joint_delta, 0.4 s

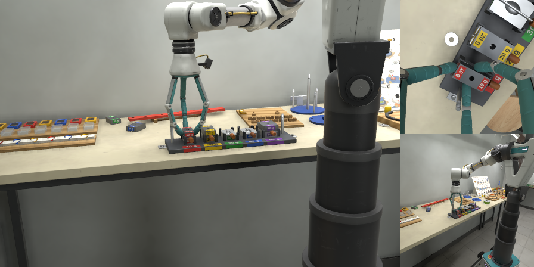R joints 30 64 -57 136 58 -90 -45, 374 -256 43, 0 2 -100, -32 95 2, 30, tips 0 -25 200, 18 8 202, -17 9 202. Torso joints 419. Base. Camera 160 837 342, 16 -95 -27, -99 -15 -3

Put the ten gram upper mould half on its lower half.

R500500500499499500500509t500495499i505503499m495503499 B500500500
